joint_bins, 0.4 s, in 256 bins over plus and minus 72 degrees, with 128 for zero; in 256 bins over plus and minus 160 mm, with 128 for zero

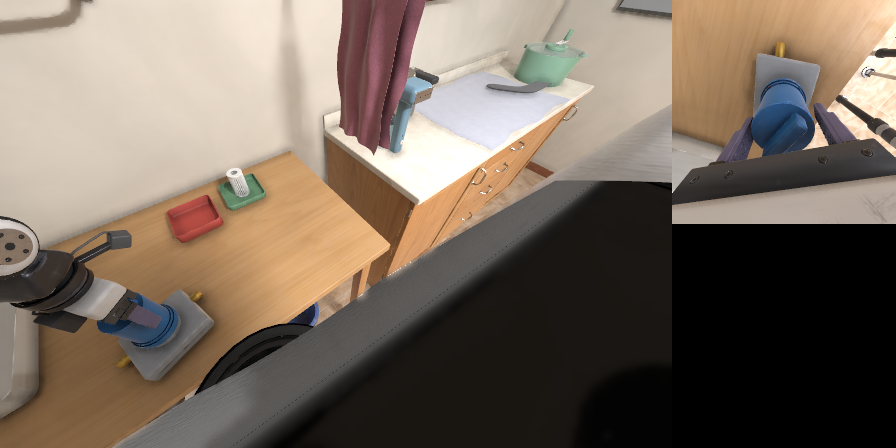R joints -105 111 81 129 68 83 -160, 529 214 141, 0 0 -100, -69 -72 0, 80. Torso joints 615. Base. Camera 234 -39 560, 53 -32 -79, -52 -85 0

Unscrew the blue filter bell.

129 125 127 128 130 131 150 186 128 128 128 128
